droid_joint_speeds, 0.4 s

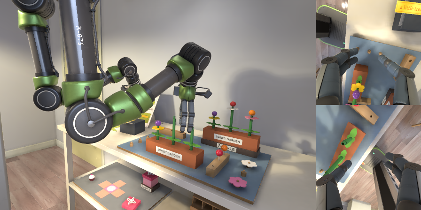R joints 17 -4 128 -144 105 -48, 419 -262 946, -6 1 -100, -68 -73 3, 79, tips 0 -49 146, 12 47 147, -12 47 147. L joints -30 0 120 150 92 36, 448 80 925, -2 7 -100, 96 27 0, 47, tips 0 33 145, 12 -31 147, -12 -32 147. Torso joints 644. Camera -75 -640 1114, 68 71 -16, 72 -69 3

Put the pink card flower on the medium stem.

[0.52, 0.16, -0.47, 0.09, -0.11, -0.64, 0.37, 0.000, 0.000, 0.000, 0.000, 0.000, 0.000, 0.000, 0.000, 0.000, 0.00, 0.00, 0.00, 0.00, 0.00, 0.00, 0.63, 0.000, 0.000, 0.000, 0.000, 0.000, 0.000, 0.000, 0.000, 0.000, 0.000]
